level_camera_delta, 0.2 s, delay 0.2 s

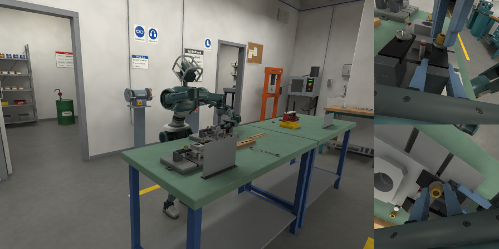R 280 389 1760, -1 100 0, 6 0 100, 26. L 321 428 1794, -74 21 -64, -65 0 76, 30. Base. Camera 502, 1 23 97, 100 -3 0

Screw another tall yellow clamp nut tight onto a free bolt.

R500500500500500500474 L500500500500500500470 B500500500
